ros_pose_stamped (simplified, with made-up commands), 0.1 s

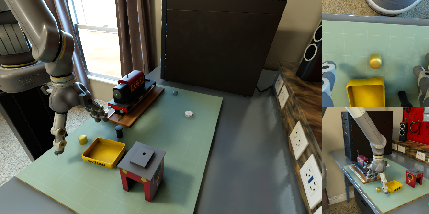R 479 -51 68, 0 0 -100, -16 99 0, 145, tips 0 -86 179, 30 96 176, 0 83 180, -30 94 176. Base. Camera 938 -273 456, -44 71 -55, 84 54 2
pose: {position: {x: 0.4790, y: -0.0513, z: 0.0683}, orientation: {x: -0.079, y: 0.997, z: -0.002, w: 0.000}}
gripper: {position: 0.1454}
thumb: {thumb_x: 0.0000, thumb_y: -0.0861, thumb_z: 0.1787}
index: {index_x: 0.0303, index_y: 0.0964, index_z: 0.1759}
middle: {middle_x: 0.0000, middle_y: 0.0827, middle_z: 0.1802}
ring: {ring_x: -0.0303, ring_y: 0.0940, ring_z: 0.1764}
base: {forward: 0.0000, left: 0.0000, turn_left: 0.000}

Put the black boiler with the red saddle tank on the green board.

pose: {position: {x: 0.4789, y: -0.0512, z: 0.0681}, orientation: {x: -0.079, y: 0.997, z: -0.002, w: 0.000}}
gripper: {position: 0.1523}
thumb: {thumb_x: 0.0000, thumb_y: -0.0942, thumb_z: 0.1755}
index: {index_x: 0.0303, index_y: 0.0904, index_z: 0.1778}
middle: {middle_x: 0.0000, middle_y: 0.0900, middle_z: 0.1780}
ring: {ring_x: -0.0303, ring_y: 0.0905, ring_z: 0.1780}
base: {forward: 0.0001, left: 0.0000, turn_left: 0.000}
